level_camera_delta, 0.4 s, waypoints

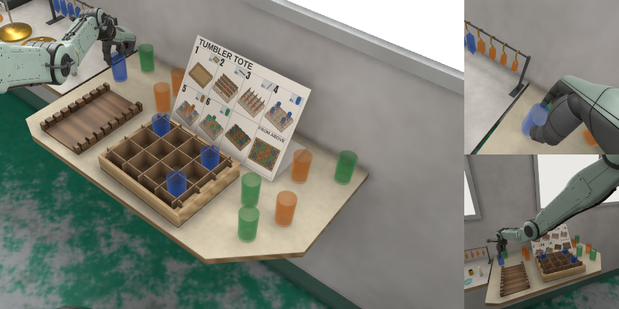R -364 1060 1497, -14 98 10, 59 0 81, 30, tips 20 22 148, 19 90 150, 8 52 79, -13 49 71. Base. Camera 1160, 3 72 70, 100 -3 0

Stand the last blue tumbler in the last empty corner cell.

R503429487501498500485t501513498i502487498m500500497r500501498 B500500500
